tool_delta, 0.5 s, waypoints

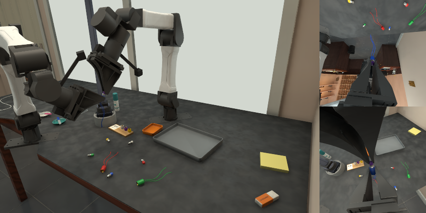R -199 224 639, 64 61 47, 64 -7 -77, 13. L -180 208 656, -45 77 -46, 62 -11 -78, 9. Camera 444, -2 38 92, 100 5 0

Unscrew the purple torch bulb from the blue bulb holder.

R500502499499501500490 L496498499503501372496
